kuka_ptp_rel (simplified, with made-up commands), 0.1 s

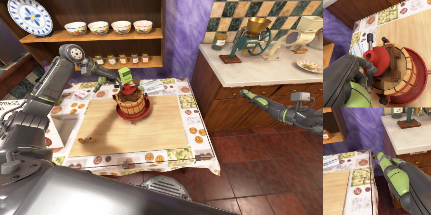R joints 67 83 -76 120 -99 30 -121, 459 -240 285, 7 67 -74, 99 -10 1, 28, tips 55 104 74, 26 141 100, 5 154 102, -18 145 97, -40 123 85. L joints 42 57 -20 89 78 -90 -29, 487 384 255, -11 9 -99, -72 68 15, 85, tips 3 29 113, 18 -97 124, 7 -45 63, -10 -43 56, -22 -42 51. Torso joints 446. Base. Camera 95 17 674, 61 14 -78, 22 -98 0

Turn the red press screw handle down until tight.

R: PTP_REL {A1 0.00, A2 0.05, A3 0.00, A4 0.05, A5 -0.01, A6 -0.02, A7 0.01}
L: PTP_REL {A1 3.00, A2 -2.23, A3 -1.47, A4 -3.95, A5 -1.53, A6 -0.33, A7 -1.58}
L: GRIP(86.4)
L: SET_index({index_x 1.9, index_y 0.8, index_z 0.9})
